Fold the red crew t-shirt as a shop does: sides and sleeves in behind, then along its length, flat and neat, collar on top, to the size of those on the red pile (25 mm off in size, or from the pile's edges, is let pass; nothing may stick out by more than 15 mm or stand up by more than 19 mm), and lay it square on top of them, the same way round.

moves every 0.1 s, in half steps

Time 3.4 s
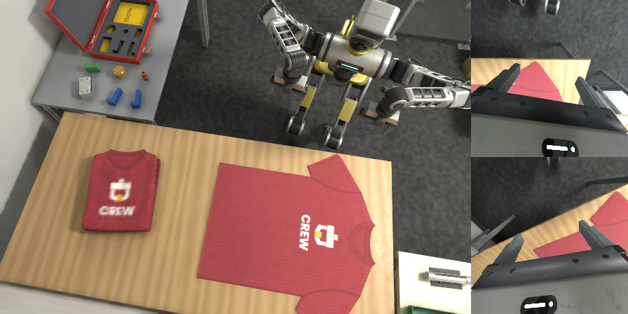C569 R548759417500600500592500462110e533721485 L634777393500600500593500462110e705735404

hold
R500496500 L500496500
R500484500e500482500 L500482500e500482500
R500466500e500464500 L500466500e500464500
R500452500e500456500 L500454500e500456500
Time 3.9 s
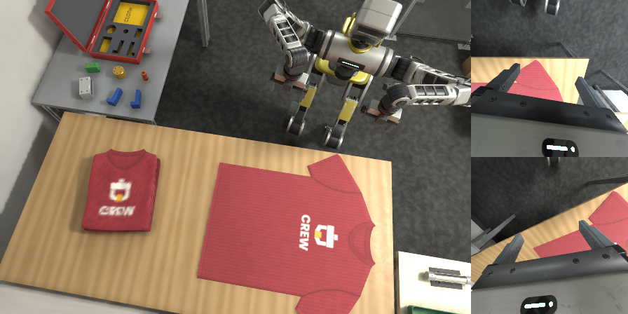C569 R548754417500600500592500462110e533718485 L634771393500600500593500462110e704731404

R500446500e503456497 L500446500e499456501
R500452500e501458499 L500452500e499456501
R500458500e500458500 L500458500e500458500
R500460500e500458500 L500460500e500460500
R500460500e500458500 L500460500e500460500
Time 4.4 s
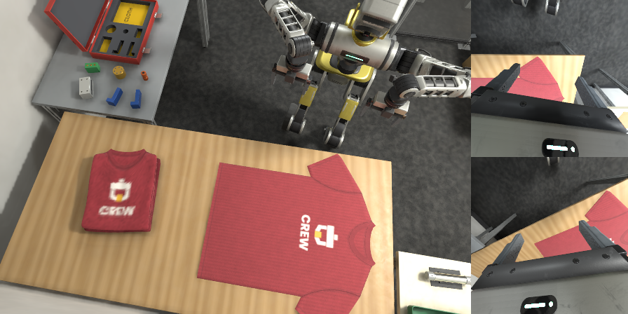C569 R548741417500600500592500462110e533706485 L634759393500600500593500462110e704719404

R500460500e500458500 L500460500e500460500
R500468500e496460502 L500468500e501460499
R500482500e496472502 L500482500e501472499
hold
hold
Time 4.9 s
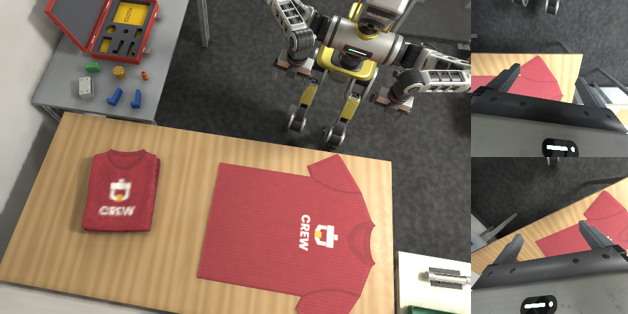C569 R548736417500600500592500462110e533698485 L634753393500600500593500462110e704711404

hold
hold
hold
B500500497
B500500490
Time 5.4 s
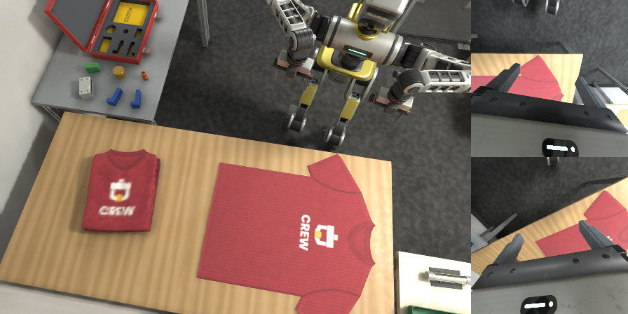C569 R548736417500600500592500461110e533698485 L634753393500600500592500462110e704711404

B500500480
R499500501 B500500470
B500500460
L497500500 B500500451
R499500501 B500500443
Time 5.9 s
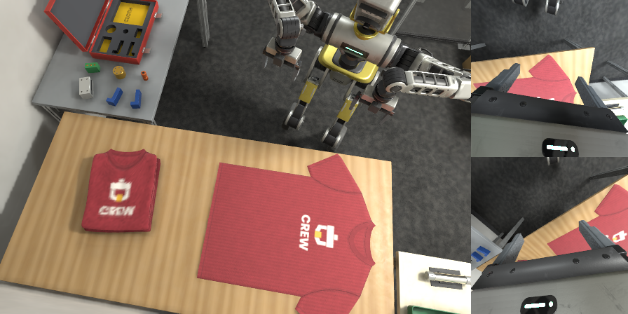C569 R537736430500600500586500449110e532698498 L619753394500600500586500449110e692711396

B500500436
B500500431
B500500426
B500500422
R499498501 B500500420
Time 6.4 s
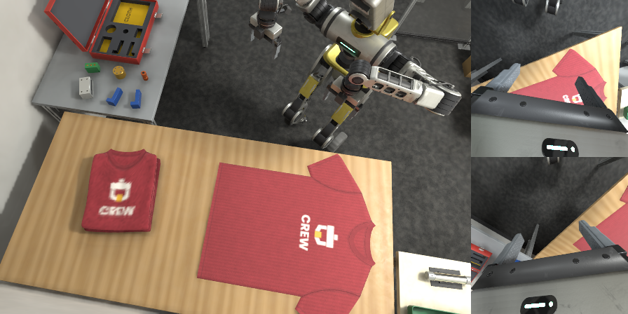C569 R524736460500600500569500427110e537698525 L593753402500600500569500428110e664711384

B500500420
B500500420
B500500421
B500500424
B500500429
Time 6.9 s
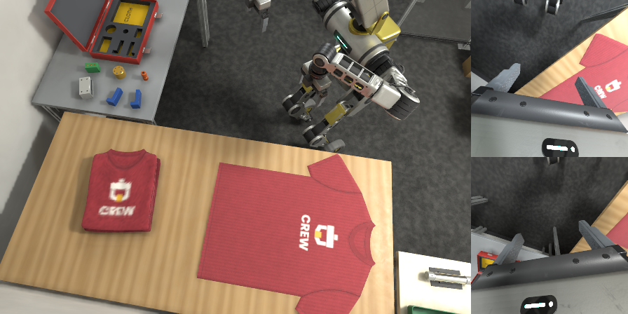C569 R518735494500600500544500410110e551698553 L568753419500600500545500411110e631711381

R501500499 B500500435
B500500441
B500500449
B500500458
B500500467
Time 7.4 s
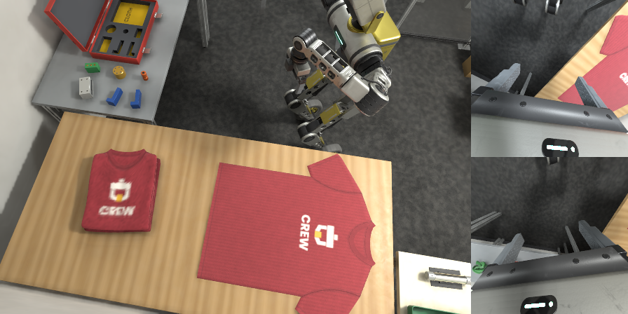C569 R521736516500600500526500403110e565698569 L554753433500600500526500404110e607711384

R500500497 L501500499 B500500476
B500500486
R500500497 B502500495
B508500500
L500500497 B519500501
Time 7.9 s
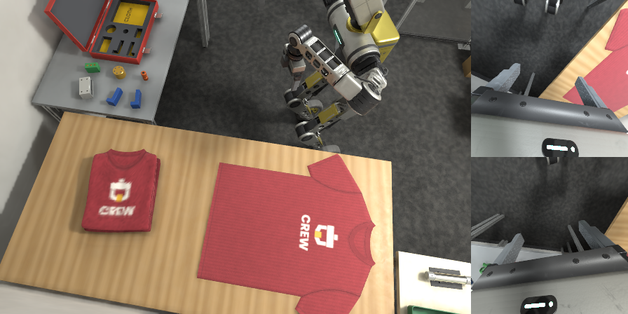C569 R520735519500600500523500403110e567698572 L551753436500600500523500403110e601711385

B531500500
L496502499 B541500500
B549500500
B556500500
B562500500
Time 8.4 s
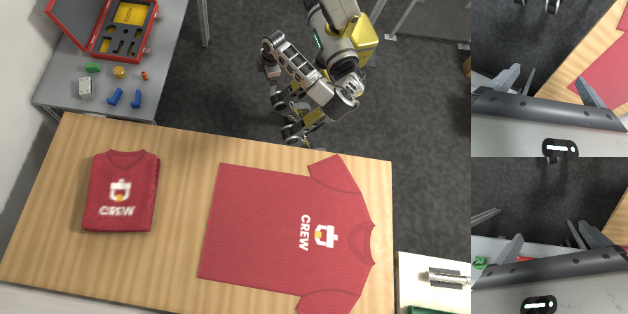C569 R495735514500600500523500403110e545698567 L526753430500600500523500403110e579711380

B566500501
B567500501
B566500500
B563500500
B558500500
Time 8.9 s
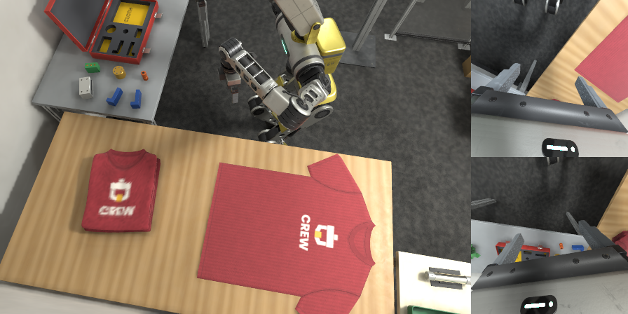C569 R460736505500600500523500403110e510698558 L491753421500600500523500403110e544711371

B551500500
B543500500
B534500501
B524500501
B513500500
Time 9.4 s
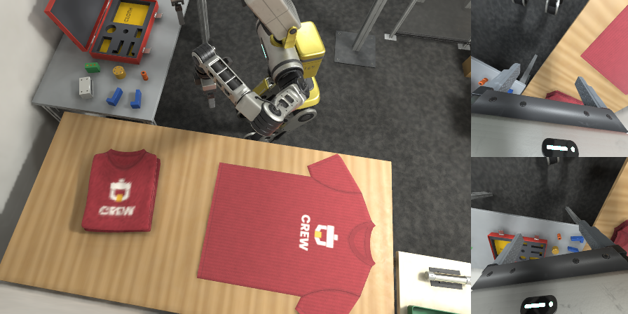C569 R441736500500600500523500403110e489698553 L473753416500600500523500403110e523711366

B504500501
B500500507
B499500517
B500500526
B500500534
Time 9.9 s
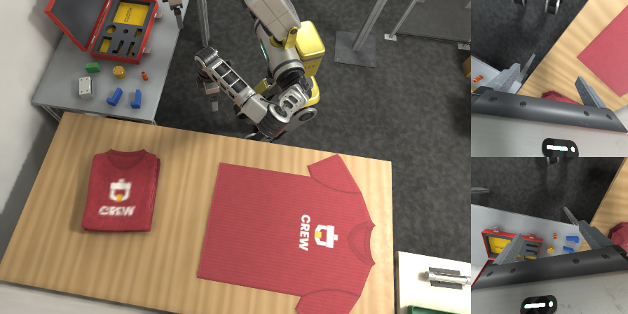C569 R440736494500600500529500404110e484698550 L476753412500600500529500404110e528711365

L501500499 B501500542
R500500497 B501500549
B500500556
B500500562
B500500568
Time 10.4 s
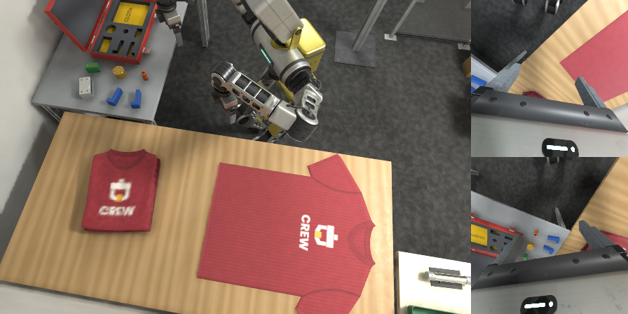C569 R439735470500600500548500412110e471698535 L491753397500600500548500412110e549711361

B500500572
L501500499 B500500576
B500500579
B500500582
B500500583
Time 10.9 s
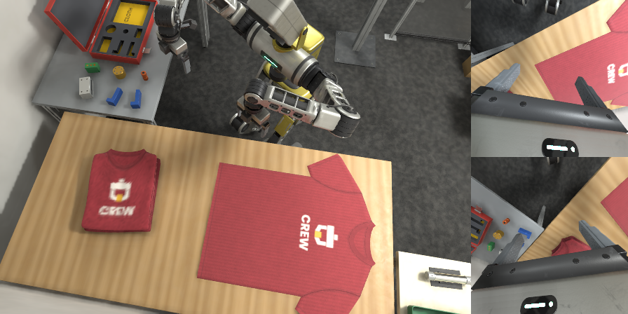C569 R445736436500600500571500430110e458698508 L517753382500600500572500430110e582711365

B500500582
B500500581
R500500500 B500500580
B500500577
B500500573
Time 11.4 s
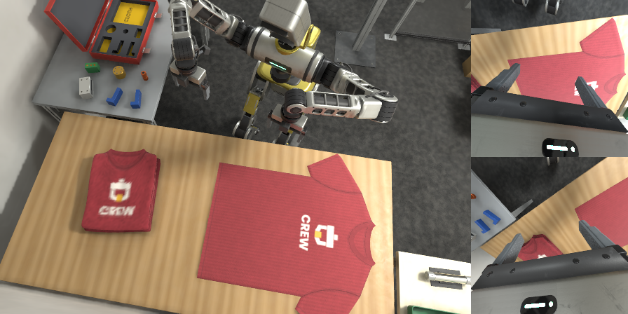C569 R462736405500600500589500454110e452698477 L546753374500600500589500454110e614711378

B500500569
B500500564
B500500557
B500500550
L497500500 B500500543
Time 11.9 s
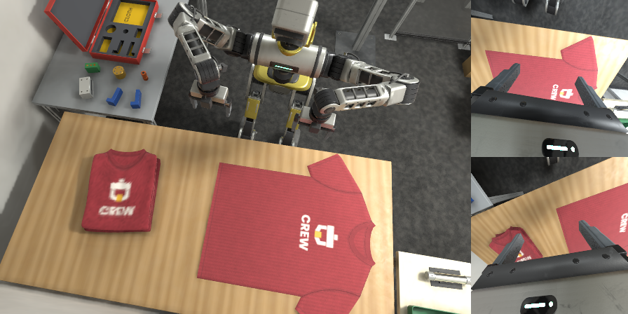C569 R479736386500600500597500475110e454698454 L568753375500600500597500475110e635711394

R499500501 B500500536
B500500528
B500500519
B500500510
R497500500
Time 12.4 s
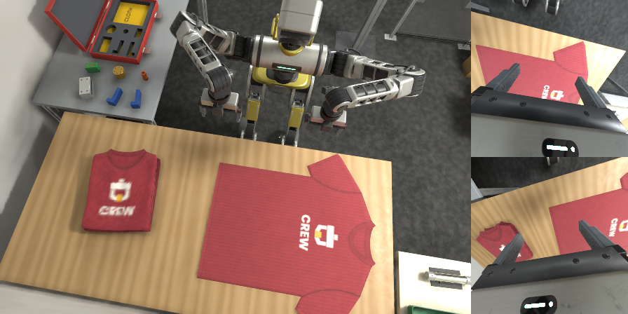C569 R486736381500600500598500482110e457698445 L576753376500600500598500483110e642711402

hold
hold
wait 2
R498500496500504500500 L508500494500496500500
R500500492500510500495e501506490 L518500489500490500495
R499504486500516500500 L529502480500484500500
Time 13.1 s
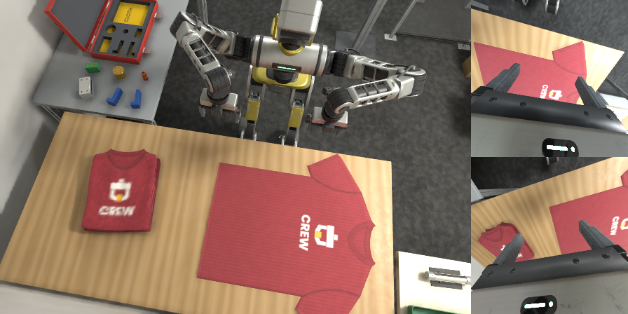C569 R486736380500600500598500479105e457698444 L577753375500600500599500486105e643712402

R499506480500520500496 L537504474500478500496
R497510476500526500500 L547506469500474500500
R497514473500530500496 L551510465500470500496
R497518473500530500500 L552512464500470500500
R496522475500530500496 L551514462500470500496e520510510
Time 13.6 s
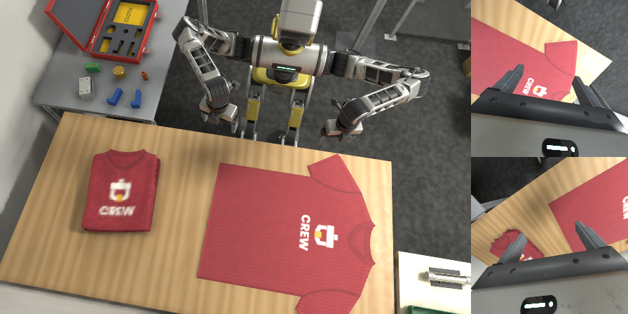C569 R485739374500600500590500456097e459699439 L589755366500600500599500510097e649716404

R497526476500530500500 L549516464500468500500
R497528476500530500496e498514479 L548518465499468499496
R496532475500530500500 L545522465500470500500
R496536475500530500495 L545524465500470500496
R497538476499530501500e498516482 L544526467500470500500
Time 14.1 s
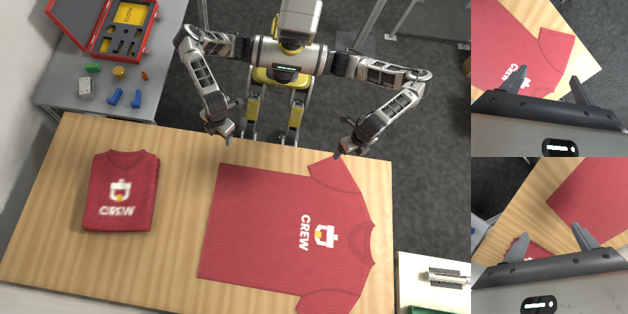C569 R484747367500600501574500432084e460702434 L602760356500600500592500539085e654720405

R499538477499530501496e493522480 L544526467500468500496
R498542479500530500500 L541528467499468499500
R496544478499530499496 L539530466499470499496
R498546479500530500500e495522482 L538532467500470500500
R498548479500530500496e492528479 L537534469500470500495
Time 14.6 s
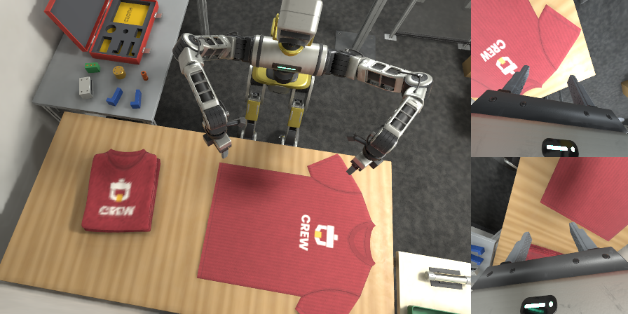C569 R483758361500600500552500414076e458708429 L613768347500600500577500564077e656724404

R498550479500530500500e489532479 L535536467500470500500
R496552480500530500496e491532481 L535534467500468500496
R498552482500530500500 L534536469500468500500
R499552480500530500496 L531538469499470499496
R498552482500528500500 L531540469499472499500
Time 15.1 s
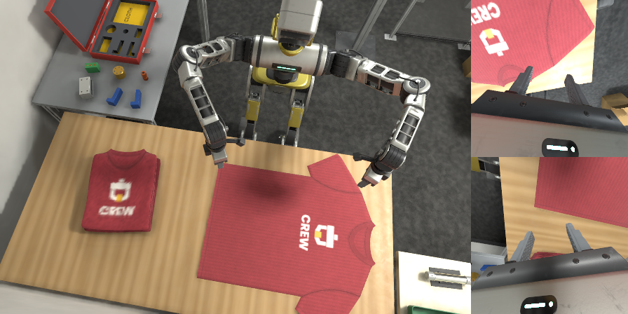C569 R483772356500600501525501403064e457715423 L622778338500600500555500583064e656728402

R498556482499524499497 L530544467500474500497
R498564482497522500500 L528550469500478500500
R496570483500520500496e496536480 L527558470500480500496
R498578485500520500500e490550478 L525568469500480500500
R498586485500520500497e493552478 L524576471499480499497
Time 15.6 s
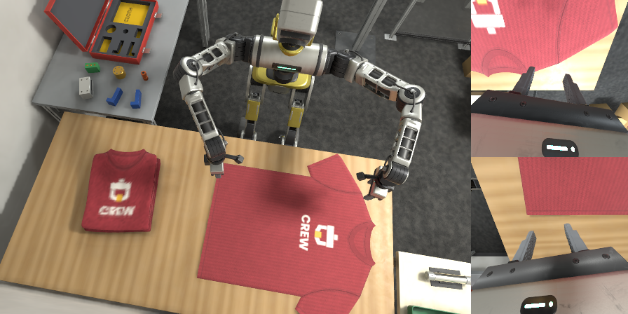C569 R482790351500600500504500400057e456724418 L630793330499600501536499593057e653734397

R498592485500520500500 L523584472499480499500
R498592485500520500497 L523586472500482500500
R498588487499518501500 L519580474500484500500e479534478
R498578490497514500500 L515570478497484500496e481526480
R500558492499510499500 L512552484497488500500e485524484
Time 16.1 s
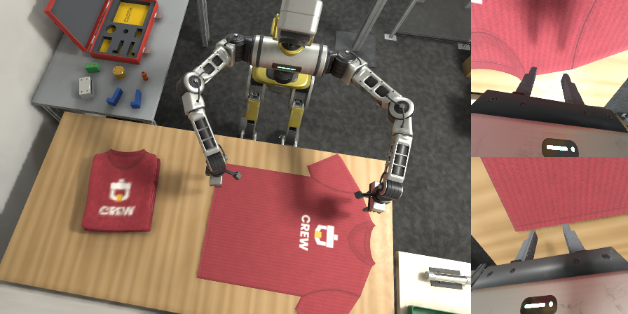C569 R481814348500600500487500401051e458736412 L635815323500600500520500598050e648743391

R500540494500508500500 L508536488500492500500
R500522497 L503520494
hold
hold
hold
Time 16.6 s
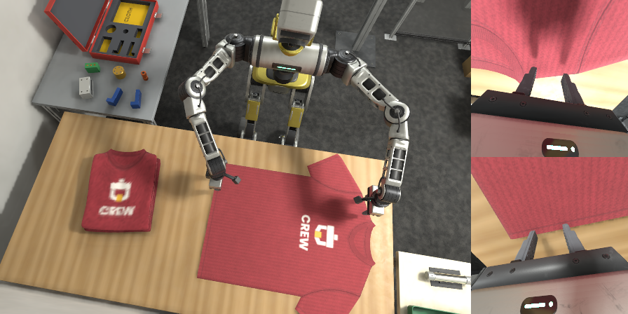C569 R481820347500600500484500401051e459740411 L636820321500600500517500599050e647746390

R500502500 L501502499
R500506500 L500508500
R500514500 L500514500
R500518500 L500516500
R497520500 L500520500
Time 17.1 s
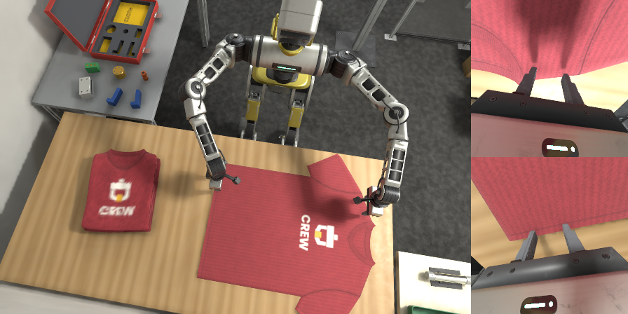C569 R481822347500600500484500401051e459741410 L636822321500600500517500599050e646747390

R497522500 L500524500
R499522501 L500522500
R500520500 L500518500
R500514500 L500514500
R500510500 L500510500
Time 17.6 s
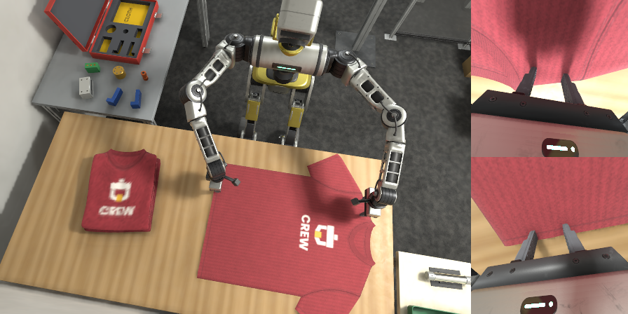C569 R481827347500600500484500401051e459744410 L636828321500600500517500599050e646750389

R500504500500500500497
R500504500500500500496 L500504500
hold
R500504500500500500503
hold
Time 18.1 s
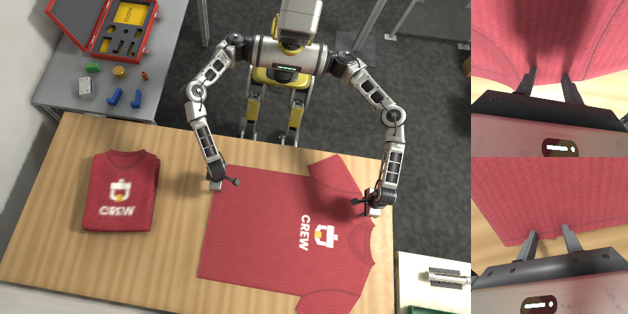C569 R481828347500600500484500401050e459744410 L636828321500600500517500599050e645750389

hold
R500506500 L500508500
R500510500 L500510500
hold
L500510500
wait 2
R500506500501502499493 L500506500500500500494
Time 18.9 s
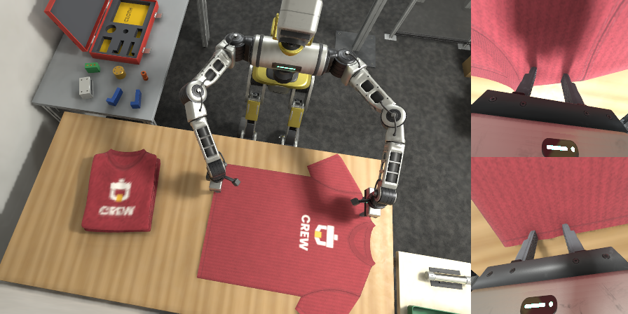C569 R481828347500600500484500401050e459744409 L636828321500600500517500599049e645750389

R500504500501502499490 L500504500500500500490
R499504501500500500490 L501504501501500499493
R499504501500500500497 L501504501
hold
R499504501500500500493 L501504501500500500494
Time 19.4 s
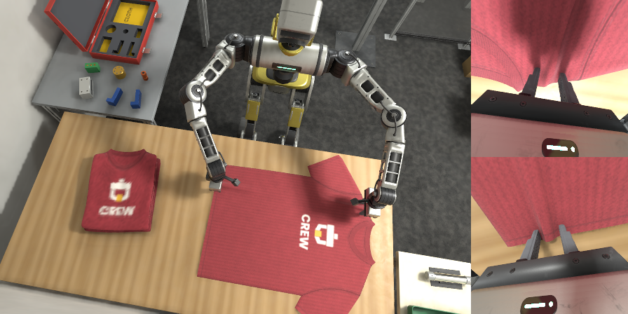C569 R481828347500600500483500401031e459744410 L636828321500600500517500599031e645750389

hold
hold
hold
R500504500501500501494 L501504501501500499493
hold
hold
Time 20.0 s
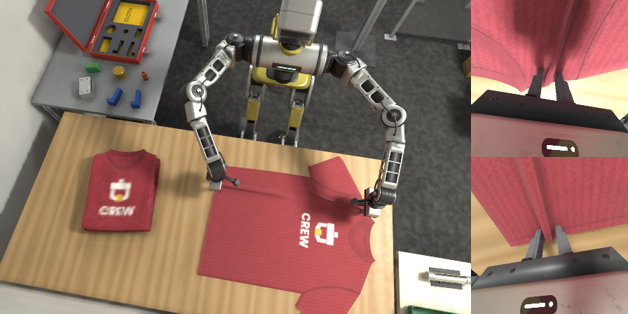C569 R481828347499600500483500401025e459744409 L636828321500600500517500599025e646750389

hold
R499504501501500499493 L500504500500500500494
hold
hold
R500504500500500500500
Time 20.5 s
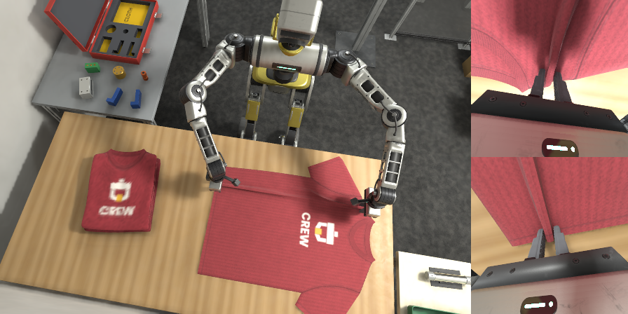C569 R481828347500600500484500401018e459744410 L636828321500600499517501599019e646750389

R500504500500500500494 L501504501501500501493
hold
hold
hold
R499504501500500500495 L501504501501498499496
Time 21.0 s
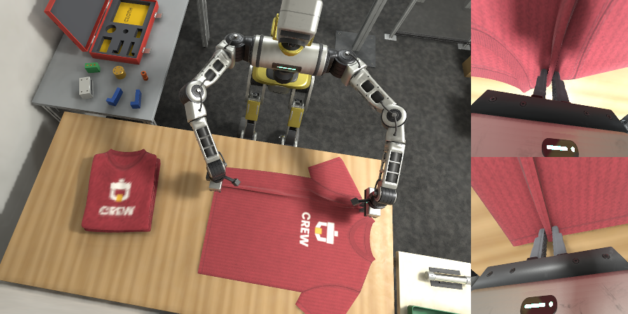C569 R481828347500600500484500401007e459744410 L636828321499600500517500599008e646750389

hold
hold
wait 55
R499496501 L501496501500500500500
R499488501 L503488503
R500476503499500501500 L503476503499500499500
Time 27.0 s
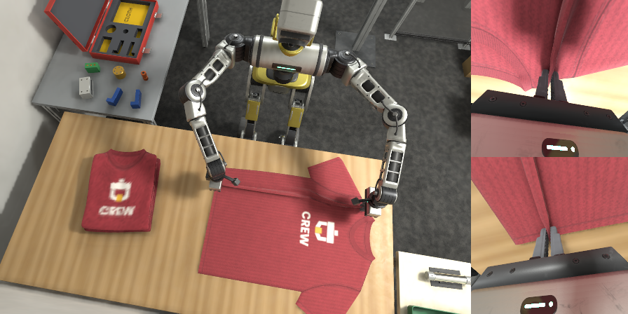C569 R480826347500600500484500401007e459743410 L636826321500600500516500599007e646749389

R500466506497500500495 L502466504497500500500
R499458504497500500500 L502460504497500500500
R499454504497500500500 L502454504497500500500e521486519
R500452506496500502500 L502452504496500502495
R500452506 L503452506496500502500
